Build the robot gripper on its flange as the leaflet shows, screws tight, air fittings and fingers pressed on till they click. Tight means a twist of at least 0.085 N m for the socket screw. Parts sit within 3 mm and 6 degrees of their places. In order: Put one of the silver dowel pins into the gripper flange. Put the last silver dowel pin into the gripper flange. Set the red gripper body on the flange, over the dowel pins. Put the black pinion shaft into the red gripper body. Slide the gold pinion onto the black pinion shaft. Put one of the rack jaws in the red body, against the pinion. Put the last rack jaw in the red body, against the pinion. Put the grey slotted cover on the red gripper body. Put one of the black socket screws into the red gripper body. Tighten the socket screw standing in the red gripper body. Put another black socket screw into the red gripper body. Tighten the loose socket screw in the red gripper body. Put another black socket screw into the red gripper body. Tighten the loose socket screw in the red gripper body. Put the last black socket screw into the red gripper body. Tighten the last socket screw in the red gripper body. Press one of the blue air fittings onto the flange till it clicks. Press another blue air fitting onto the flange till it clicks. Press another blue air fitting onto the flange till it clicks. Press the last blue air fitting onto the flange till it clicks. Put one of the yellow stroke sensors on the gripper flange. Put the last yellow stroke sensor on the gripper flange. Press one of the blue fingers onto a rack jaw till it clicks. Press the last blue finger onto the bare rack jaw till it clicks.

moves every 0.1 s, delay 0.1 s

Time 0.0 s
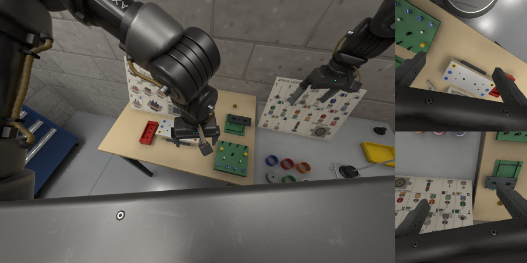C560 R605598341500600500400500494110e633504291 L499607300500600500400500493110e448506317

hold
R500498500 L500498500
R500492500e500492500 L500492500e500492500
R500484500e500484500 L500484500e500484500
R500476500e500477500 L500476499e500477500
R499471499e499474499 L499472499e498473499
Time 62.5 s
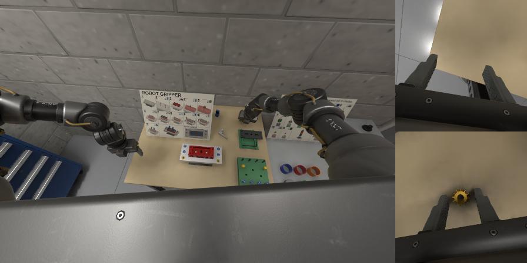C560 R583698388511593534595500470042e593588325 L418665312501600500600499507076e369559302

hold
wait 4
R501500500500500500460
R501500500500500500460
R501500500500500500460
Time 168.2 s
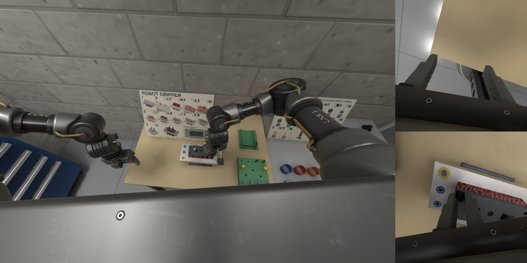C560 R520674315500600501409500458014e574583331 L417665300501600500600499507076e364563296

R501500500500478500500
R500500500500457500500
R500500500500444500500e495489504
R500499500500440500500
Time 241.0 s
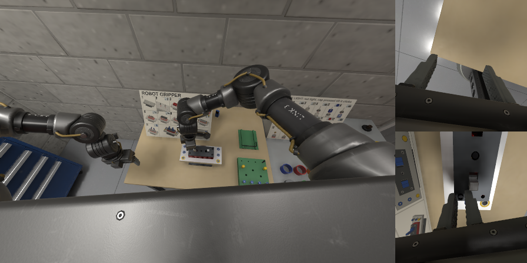C560 R491674327500600500534500406013e542572332 L417665300501600500600499507076e364564296

R500500500500459500500
R500500500500478500500
R501500500
hold
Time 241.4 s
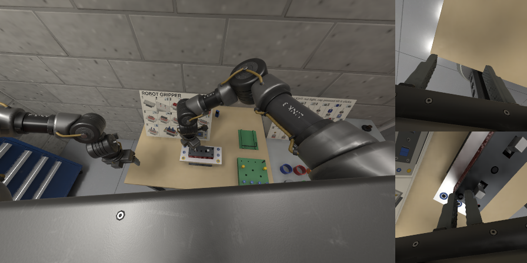C560 R491675327500600500566500425013e540569332 L417665300501600500600499507076e365564296

R500499500500500500500
hold
R500500500
R500500500500500500486
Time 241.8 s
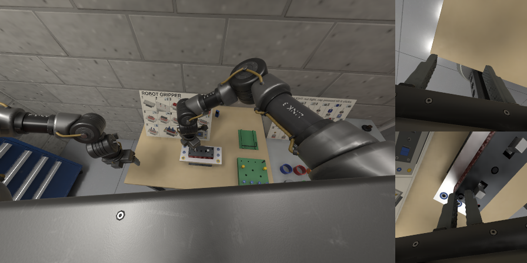C560 R491674327500600500566500425013e539568332 L417665300501600500600499507076e364564296

hold
hold
hold
R501500499500504500500
R501500499500522500500
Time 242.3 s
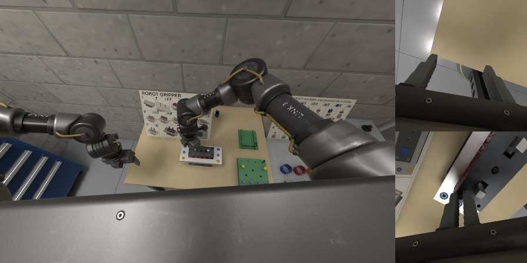C560 R491675327500600500566500425008e540568332 L417665300501600500600499507076e364564296

R501500500500538500500
R501500500500532500500
R501500499500516500500
hold
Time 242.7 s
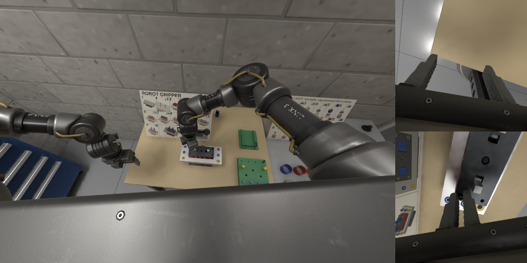C560 R491674327500600500536500407009e542572332 L417665300501600500600499507076e364564296

hold
hold
R500500499500521500500e502502500
R500500499500539500500
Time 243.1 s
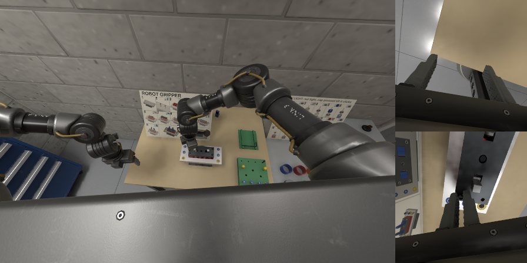C560 R491674327500600501531501405008e542572332 L417665300501600500600499507076e364564296

R501500499499534500500
R501500499499515500500
hold
hold
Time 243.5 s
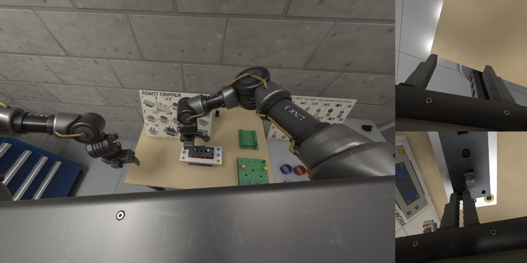C560 R491674327500600500495500400008e543574331 L417665300501600500600499507076e364564296

R501500499500500500514
hold
hold
hold
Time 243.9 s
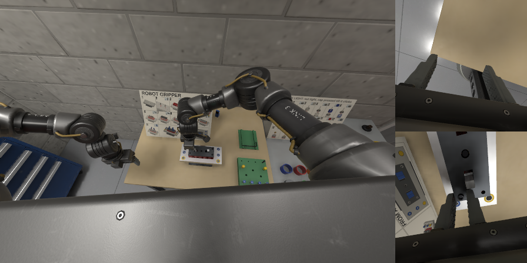C560 R491674327500600500495500400021e544575332 L417665300501600500600499507076e364564296

R500499500
R499492500
R501483500500499500500
R507473499500497500500
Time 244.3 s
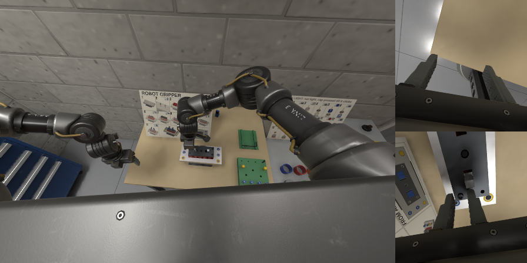C560 R491671327500600500495500400021e544573332 L417665300501600500600499507076e364564296

R518471497500493500500
R536481495500485500500
R553495492500478500500e545488508
R564507491500473499500
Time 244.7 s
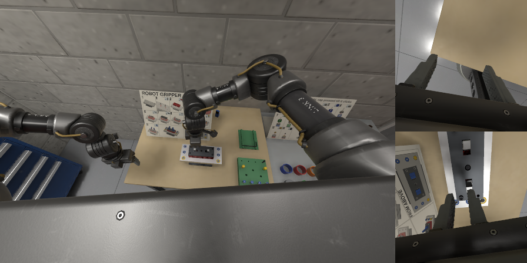C560 R504664325500600501513501401021e556566336 L417665300501600500600499507076e365564296

R566511491500473500500
R565513490499473500500
R565513489499472500500
R565513490500472499500e557499491
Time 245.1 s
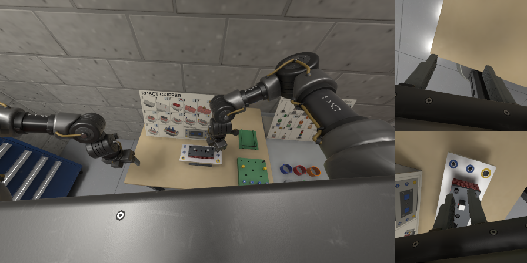C560 R529668322499600500549500413021e579566335 L417665300501600500600499507076e364564296

R566513490500472499500e560501486
R566512490500472500500e567508477
R565513490500472500500e570512470
R566513490500472500500e571512462
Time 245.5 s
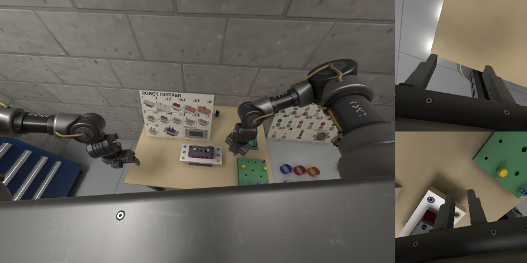C560 R554673318500600500578500437021e605569327 L417665300501600500600499507076e364564296

R566513490500472500500e566506459
R566513490500472500500e562503455
R563512491500473500500e555502453
R557511491500476499500
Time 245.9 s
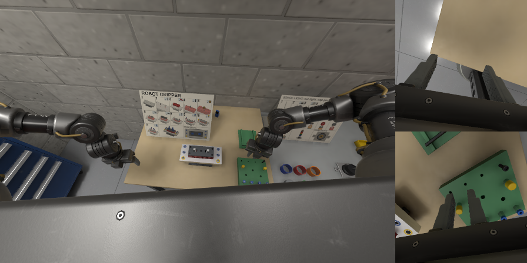C560 R580678314500600500595500470021e629570310 L417665300501600500600499507076e364564296

R549511493500479500500
R533512495501485500500
R520514497501491500500
R508515499
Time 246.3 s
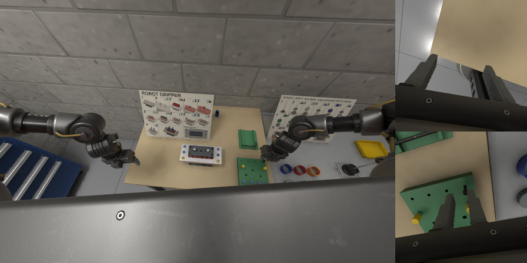C560 R594683312500600500600500491021e638571299 L417665300500600500600500507076e364564296

R502514500500499500500
R500509500
hold
R500500500
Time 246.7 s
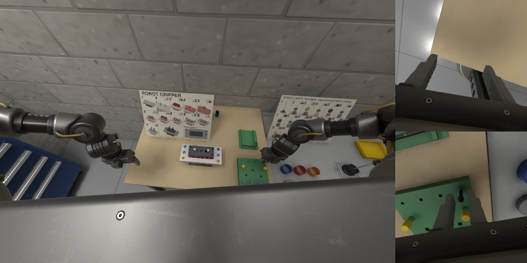C560 R595687312500600500600500492021e638573299 L417665300501600500600499507076e364564296

hold
hold
R499500499
R499500498
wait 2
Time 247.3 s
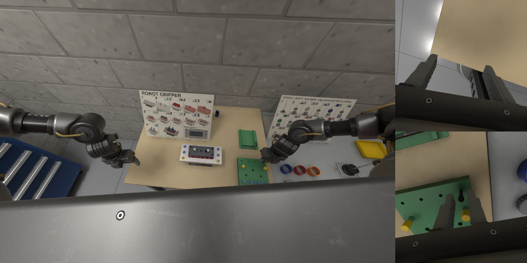C560 R595687311500600500600500492021e638573299 L417665300501600500600499507076e364564296

hold
R500500500500500500478
hold
hold
hold
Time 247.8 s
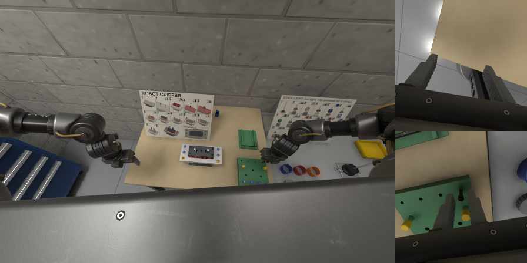C560 R595687311500600500600500492016e638573299 L417665300501600500600499507076e364564296

hold
hold
R500498500
R500491500
R500483500
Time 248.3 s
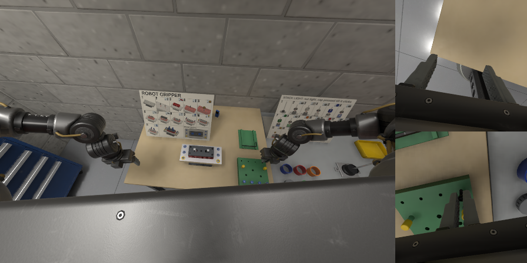C560 R595686311500600500600500492008e638572299 L417665300501600500600499507076e364564296

R499474500
R497469500499498500500
R487474501499489500500
R475481502500479500500e485492520
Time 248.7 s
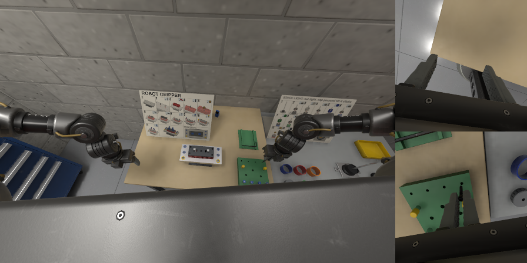C559 R593676312499600500600501497008e640567299 L417665300500600500600500507076e364564296

R462487503500468499500
R454487504500461499500
R449488503500458500500
R449488503500458500500
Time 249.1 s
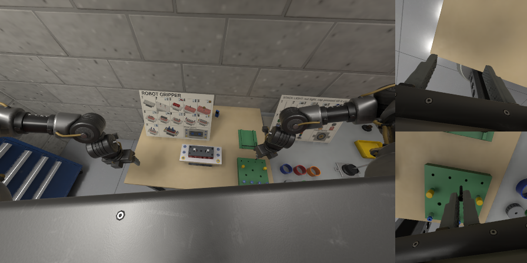C560 R577670312500600500590500545008e628566312 L417665300500600500600500507076e364564296

R450488503500458500500e451496538
R450487503499458500500
R450487503499458500500
R449487503500458500500
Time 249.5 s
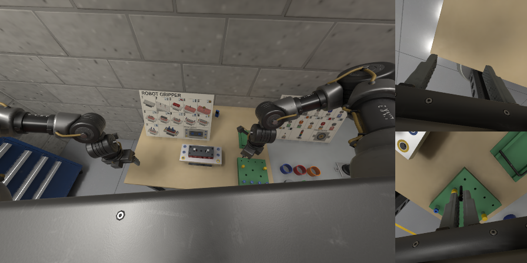C560 R557665314500600500551500586008e608564326 L417665300500600500600500507076e364564296

R449488503500458500500
R450488503500458500500e445489521
R450487503500458500500
R450487503500458500500
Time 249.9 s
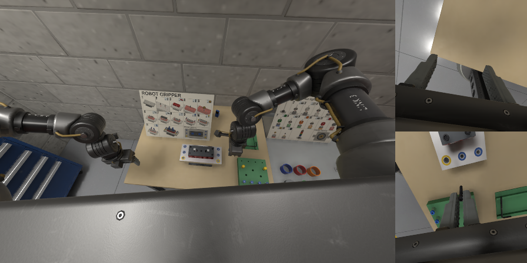C560 R537661315500600500495500600008e586561334 L417665300500600500600500507076e364564296

R449488503500458500500
R450488503500458501500
R449487503500458501500
R450487503500458500500
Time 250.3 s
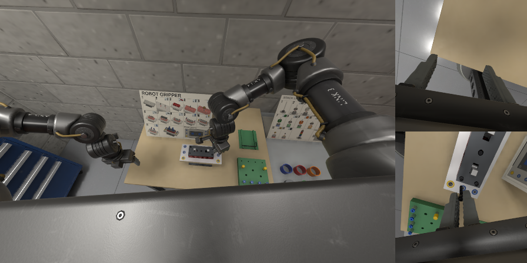C560 R517656316500600500442500581008e566557337 L417665300500600500600500507076e364564296

R450487503500458500500e450483498
R451488503500458500500
R453491503500461500500
R459497502500465500500
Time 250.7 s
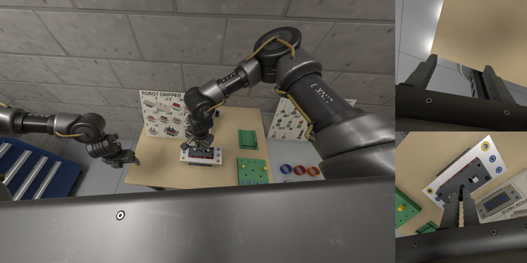C560 R498652317500600500407500538008e547551336 L417665300501600500600499507076e365564296

R472510502500476501500
R485522501500486501500
R495525501
R499519501
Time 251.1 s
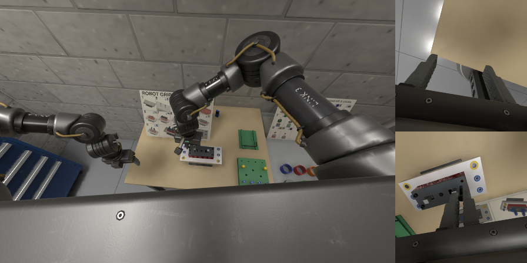C560 R490657318500600500401500515008e540553334 L417665300501600500600499507076e365564296

R501510500
R500504499
hold
hold
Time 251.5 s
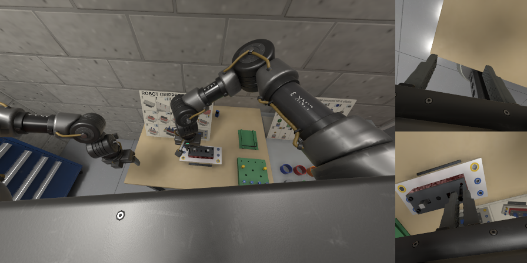C560 R490661318500600500401500515008e539557333 L417665300501600500600499507076e364564296

hold
R500504499
R500509498
R500511498
R500510500
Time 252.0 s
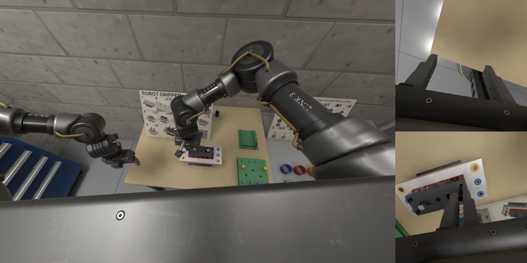C560 R490662318500600500401500515008e538559333 L417665300501600500600499507076e364564296

R500509500
R500508500
hold
R500502500
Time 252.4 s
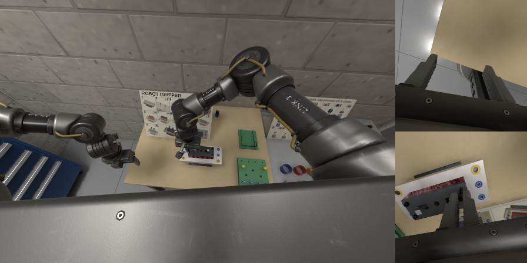C560 R490666318500600500401500515008e538561333 L417665300501600500600499507076e364564296

hold
hold
hold
R500505500
R501511500
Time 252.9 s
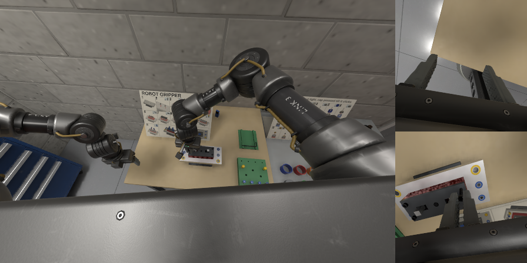C560 R490667318500600500401500515008e538562333 L417665300501600500600499507076e364564296

R501516500
R501516500
R500513500
R500509500500503500500
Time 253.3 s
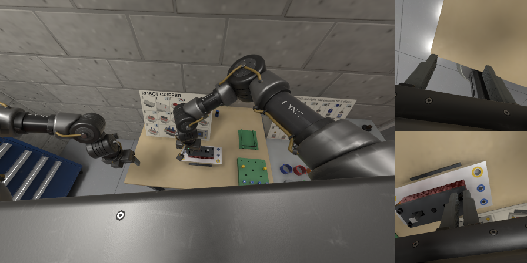C560 R490673318500600500401500515008e537567332 L417665300501600500600499507076e364564296

R500505501501522500500
R500502500500543500500
R500502500500555500500
R500502500500559500500
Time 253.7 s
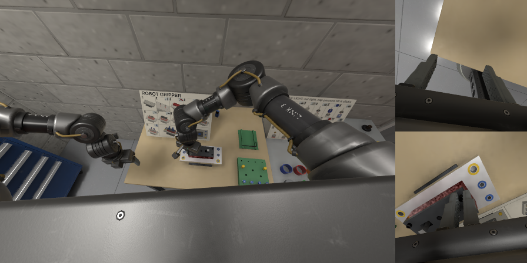C559 R490674318500600500413500550008e538570332 L417665300501600500600499507076e364564296

R500502500500559500500
R501502500500559500500
R501502500500559500500
R501502500500559500500
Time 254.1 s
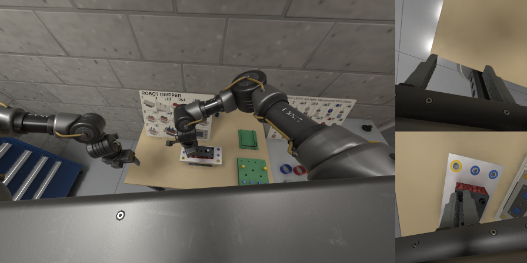C560 R490674318500600500484500599008e542578330 L417665300501600500600499507076e364564296

R501502500500560500500e504507499
R501502499500560501500e502502500
R502502499500560500500e500497501
R502502499499559500500e502501500
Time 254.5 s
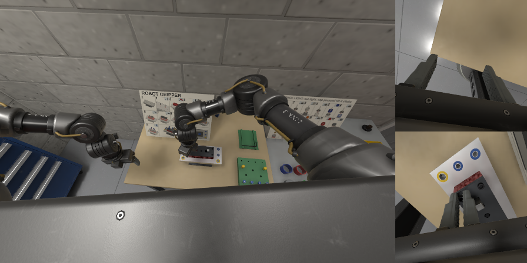C560 R490674319500600501560500580008e543579330 L417665300501600500600499507076e364564296

R502502499499560500500e500501500
R501502498500560500500e501503499
R501502498500560500500e499502499
R501502498499559500500e501503499
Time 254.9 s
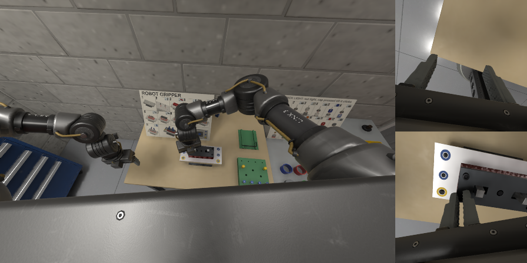C560 R490674319500600501599500512008e543579330 L417665300501600500600499507076e364564296

R501502498499559500500e500501500
R501502498499559500500e501503499
R501502497500559500500e500500500
R500501497500559500500e501503499
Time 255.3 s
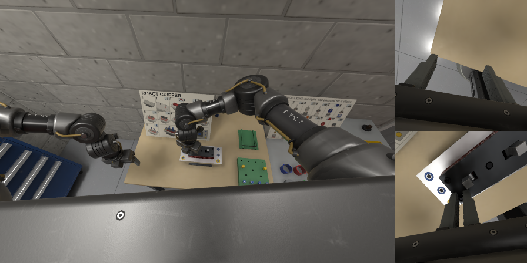C560 R490674319500600501578500437008e544580330 L417665300501600500600499507076e364564296

R500501497499559500500e500501500
R500501497499559501500e500500500
R499501498500559501500e500499500
R499501498500559500500e500499500
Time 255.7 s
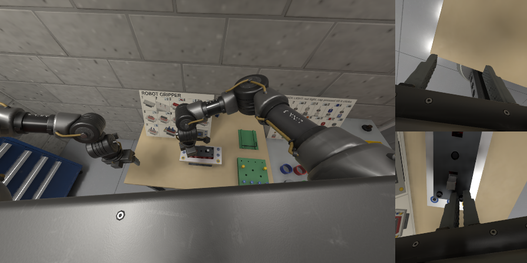C560 R490674318500600501510501400008e544579330 L417665300501600500600499507076e364564296

R499501498499560500500e500503499
R499501498499560501500e501504499
R499501498500560501500e501501500
R499501499500556501500
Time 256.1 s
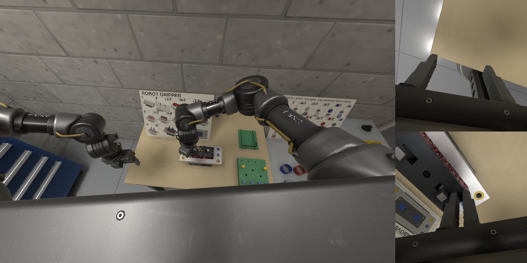C560 R490674318500600500435500424008e544580330 L417665300501600500600499507076e364564296

R499501499500537500500
R499501499500516500500
hold
hold
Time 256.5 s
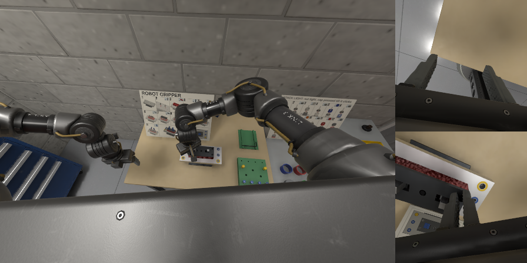C560 R490674318500600501414501449008e544581330 L417665300500600500600500507076e364564296

R500501500499500500510
R500501500499500500506
hold
hold
R500500500500497500500
